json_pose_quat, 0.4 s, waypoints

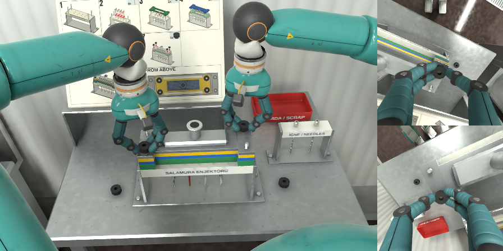R 468 -128 188, -1 1 -100, 65 76 0, 15, tips 0 -16 145, 12 15 146, -12 17 146. L 494 96 187, 0 0 -100, -1 100 0, 15, tips 0 17 145, 12 -14 146, -12 -16 146. Base. Camera -24 165 692, 71 -24 -66, -36 -93 -5
{"right": {"position": [0.468, -0.128, 0.188], "rotation": [0.004, -0.344, -0.939, -0.002], "gripper": 0.015, "thumb": [0.000, -0.016, 0.145], "index": [0.012, 0.015, 0.146], "middle": [-0.012, 0.017, 0.146]}, "left": {"position": [0.494, 0.096, 0.187], "rotation": [0.000, 0.003, -1.000, 0.002], "gripper": 0.015, "thumb": [0.000, 0.017, 0.145], "index": [0.012, -0.014, 0.146], "middle": [-0.012, -0.016, 0.146]}, "base": [0.000, 0.000, 0.000]}

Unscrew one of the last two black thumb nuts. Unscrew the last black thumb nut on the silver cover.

{"right": {"rotation": [0.004, -0.294, -0.956, -0.002], "gripper": 0.022, "thumb": [0.000, -0.021, 0.145], "index": [0.012, 0.019, 0.147], "middle": [-0.012, 0.021, 0.146]}, "left": {"position": [0.495, 0.096, 0.188], "rotation": [0.000, 0.060, -0.998, 0.002], "gripper": 0.022, "thumb": [0.000, 0.021, 0.145], "index": [0.012, -0.018, 0.147], "middle": [-0.012, -0.020, 0.147]}}
